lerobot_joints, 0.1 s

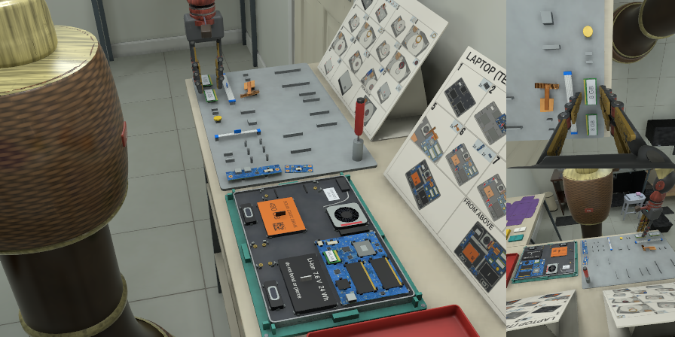R joints -44 21 56 83 0 20 -51, 380 345 905, 0 0 -100, -100 -10 0, 38. Torso joints 411. Camera 384 -1005 1539, 6 82 -56, 99 -10 -5
{"j1.pos": -44.5, "j2.pos": 21.1, "j3.pos": 56.2, "j4.pos": 82.8, "j5.pos": 0.1, "j6.pos": 19.9, "j7.pos": -51.2, "grip.pos": 29, "t1.pos": 410.8}

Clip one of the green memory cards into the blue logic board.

{"j1.pos": -44.4, "j2.pos": 22.9, "j3.pos": 56.6, "j4.pos": 81.6, "j5.pos": 0.1, "j6.pos": 19.0, "j7.pos": -50.9, "grip.pos": 29, "t1.pos": 410.8}
